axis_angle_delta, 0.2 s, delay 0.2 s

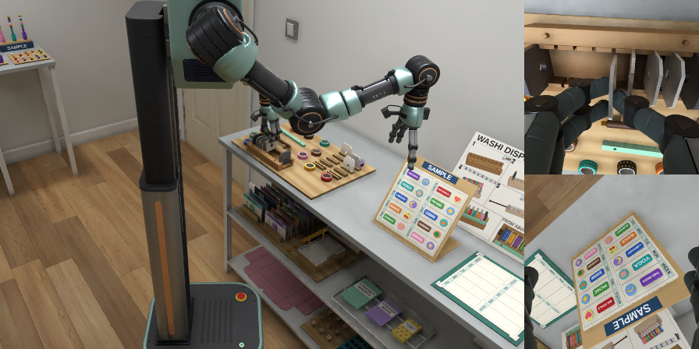R 594 -113 306, 0 0 -100, 0 100 0, 126, tips 0 -75 146, 12 74 147, -12 74 147. L 258 341 96, 14 0 -99, -56 83 -8, 0, tips 0 7 144, 12 -7 146, -12 -7 146. Base. Camera 115 -1217 943, 6 84 -55, 100 -5 4

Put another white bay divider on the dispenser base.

right position: 0.0 0.0 0.0; rotation: 0.53 -0.84 -0.11 0.1
left position: -0.2 -0.3 -0.2; rotation: -0.61 -0.69 -0.40 0.3; thumb: 0.0 -2.3 -1.4; index: 0.0 1.8 -1.0; middle: 0.0 1.9 -1.0
base: 0.0 0.0 0.0
